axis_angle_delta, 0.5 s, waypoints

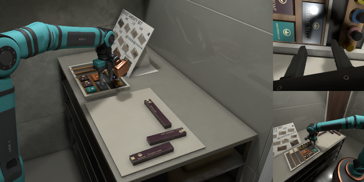R 525 441 72, 0 1 -100, 90 43 0, 46. Camera 311 -718 744, 26 81 -53, 95 -30 1

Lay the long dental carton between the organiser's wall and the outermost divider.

position: 6.1 -9.4 1.2; rotation: 0.00 -0.01 1.00 57.0; gripper: 3.9
